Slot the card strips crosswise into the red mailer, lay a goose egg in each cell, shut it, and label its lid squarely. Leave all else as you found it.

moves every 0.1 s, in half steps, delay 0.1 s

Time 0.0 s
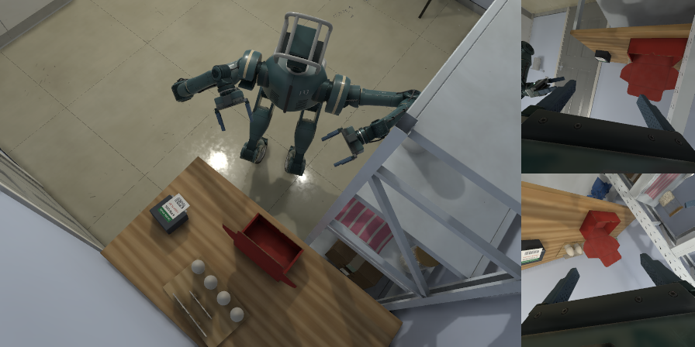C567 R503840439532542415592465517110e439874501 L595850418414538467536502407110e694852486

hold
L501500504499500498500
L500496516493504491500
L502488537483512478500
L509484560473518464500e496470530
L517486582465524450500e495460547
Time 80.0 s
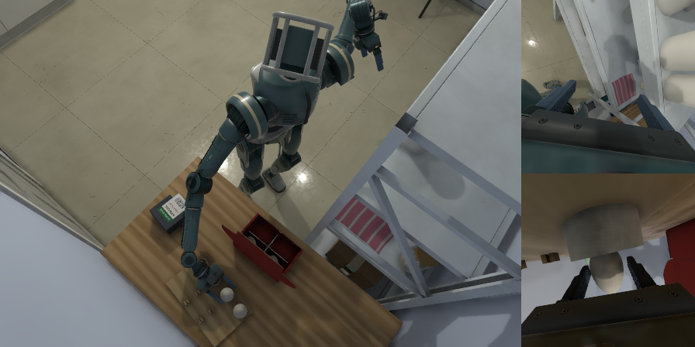C567 R499908284573536442562500579065e467858384 L627788483544585471525457413110e619775564

hold
R500500502500500500495
R500500500
R500502502500500500495
hold
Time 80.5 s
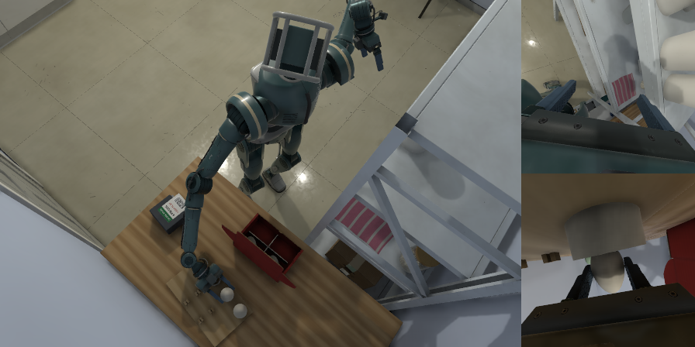C567 R499907284573536442562500579055e467858384 L627788483544585471525457413110e619775564

hold
hold
R502502501500498500495
hold
hold
R502478500
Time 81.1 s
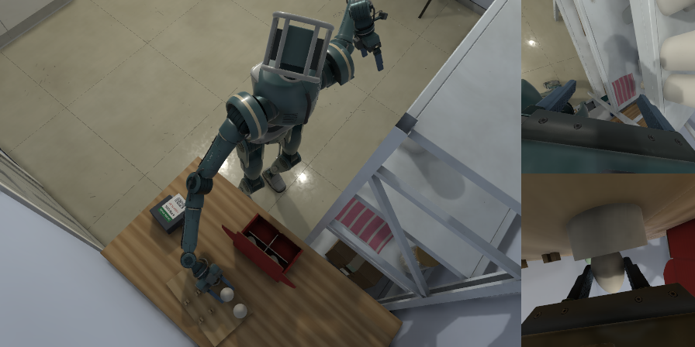C567 R499907284574536442562500579054e467858384 L627788483544585471525457413110e619775564

R504452499501496504500
R514432497498490511500
R526428496493482516500e465452490
R533426492492478520500e473444480
R537420491491476525500
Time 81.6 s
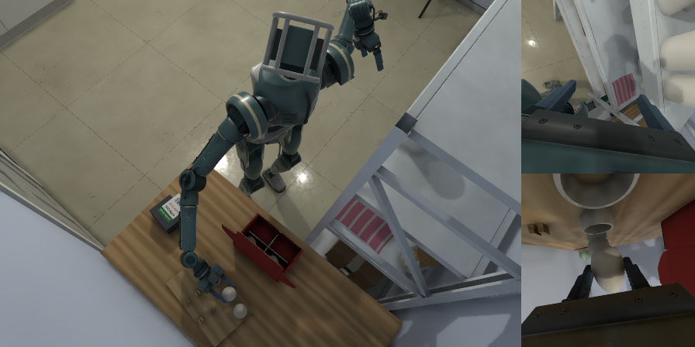C567 R502896283575540447556506583054e460852384 L627788484544585471525457413110e619775564

R542418494490474527500
R544416496489472525500
R545416498489474525500
R547414497489474525500
R551414500488474526500
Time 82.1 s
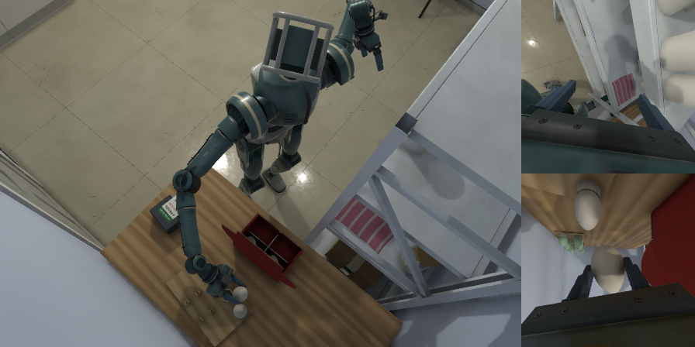C567 R512875281574554460532523592054e457837377 L627788483544585471526457413110e619775564

R556412503485474524500
R559412507483476525500
R562414510483476523500
R567416515483478523500
R572418518481478523500
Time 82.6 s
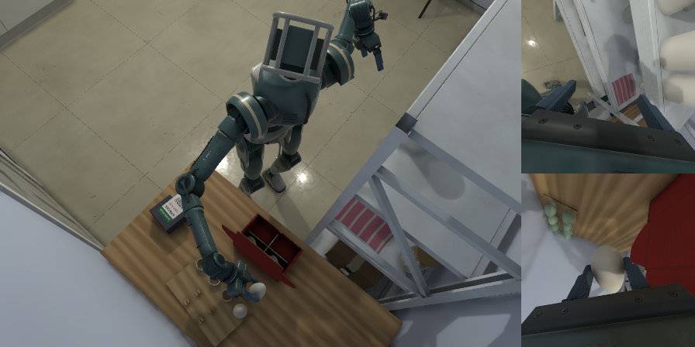C567 R526853282568566469504540592054e463829369 L627788483544585471525457413110e619775564

R573428524479478523500
R575436530476480522500
R575452538476482522500
R574466544476482522500
R567488548476482522500
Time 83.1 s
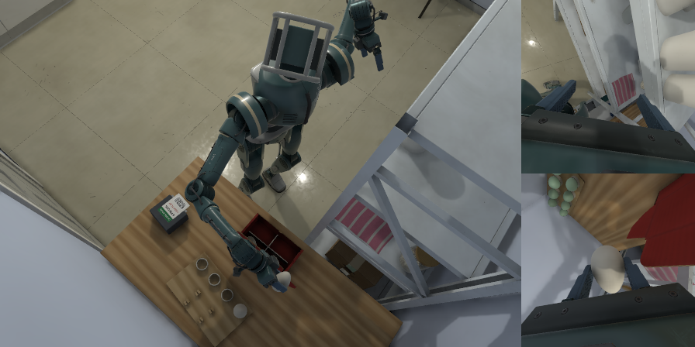C567 R545835289559574467478555581054e472826362 L627788483544585471525457413110e619775564

R559508552477482524500
R548532554477480524500
R538548555481478523500
R525568556483476523500
R519580553485474524500e486510510
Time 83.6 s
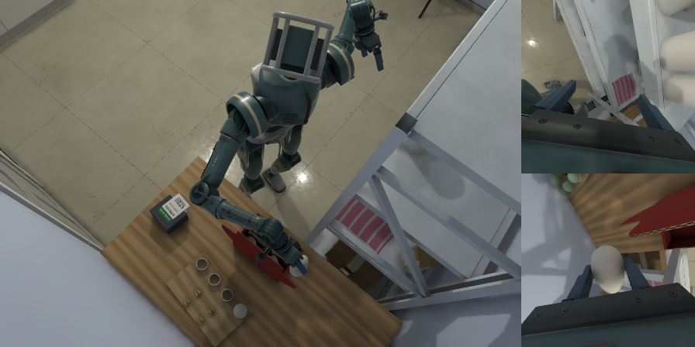C567 R560839302549578461452562562054e475827361 L627788483544585471526457413110e619775564

R508588550487474524500
R498592546489474523500
R492596543489472521500
R487598540491470521500
R484598537492470520500
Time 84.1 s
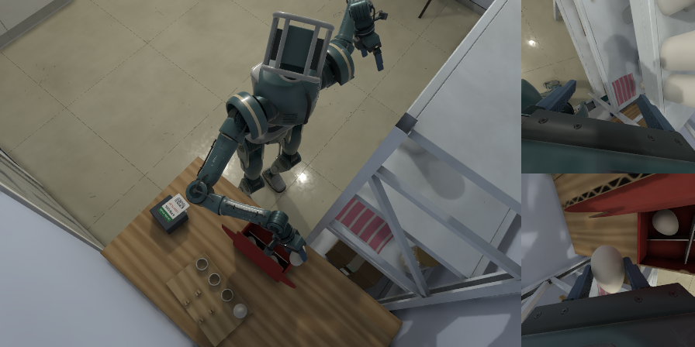C567 R561862315542583462427555540054e470831364 L627788483544585471526457413110e619775564

R481598533492470520500
R479596532494468520500
R478588528494470518500
R480572521495476514500
R485552516496484509500
